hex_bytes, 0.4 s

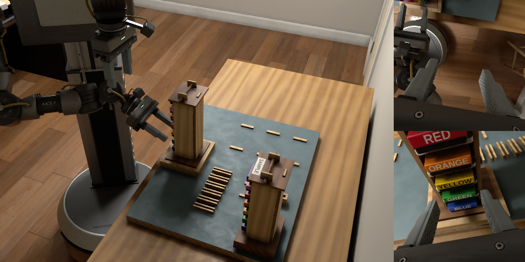R -90 830 993, 82 47 -33, -38 0 -93, 56. L -188 555 874, 0 100 0, -45 0 -89, 57. Base. Camera 1756, 0 64 77, 100 0 0

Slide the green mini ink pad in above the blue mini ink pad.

8E97F64CD8008008007D78008008008008008007B1800800800
